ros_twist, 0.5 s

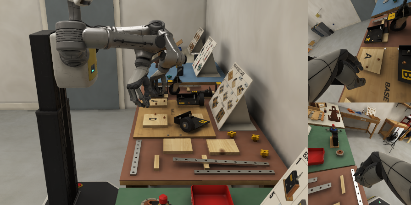R 428 -477 1074, 28 -5 -96, -63 -77 -15, 0, tips 18 45 133, 25 55 136, 6 56 134, -11 55 131. L 479 111 937, 10 -10 -99, 72 -68 14, 24, tips 15 -30 134, 25 -71 135, 6 -71 135, -11 -72 131. Base. Camera 498 -1723 1508, -3 95 -33, 100 2 -2

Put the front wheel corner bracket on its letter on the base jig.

right_twist: {linear: {x: 0.001, y: -0.002, z: -0.001}, angular: {x: 0.00, y: 0.00, z: 0.00}}
right_gripper: {position: 0.000}
right_thumb: {thumb_x: 0.000, thumb_y: 0.000, thumb_z: 0.000}
right_index: {index_x: 0.000, index_y: 0.000, index_z: 0.000}
right_middle: {middle_x: 0.000, middle_y: 0.000, middle_z: 0.000}
right_ring: {ring_x: 0.000, ring_y: 0.000, ring_z: 0.000}
left_twist: {linear: {x: 0.001, y: -0.002, z: 0.000}, angular: {x: 0.00, y: 0.00, z: 0.00}}
left_gripper: {position: 0.025}
left_thumb: {thumb_x: 0.000, thumb_y: 0.000, thumb_z: 0.000}
left_index: {index_x: 0.000, index_y: 0.000, index_z: 0.000}
left_middle: {middle_x: 0.000, middle_y: 0.000, middle_z: 0.000}
left_ring: {ring_x: 0.000, ring_y: 0.000, ring_z: 0.000}
cmd_vel: {linear: {x: 0.138, y: -0.252}, angular: {z: -0.006}}
